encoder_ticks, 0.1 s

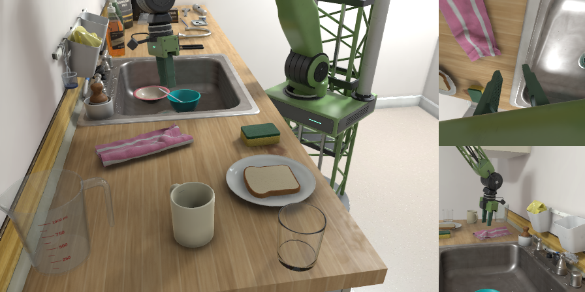R joints 8 21 114 15 44 -5, 713 -45 1020, 4 18 -98, -23 -96 -18, 40. Torso joints 549. Camera 1355 790 1432, -62 -60 -51, -70 71 0
2136,2291,3349,2220,2550,1993,40,549

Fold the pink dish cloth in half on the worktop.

done
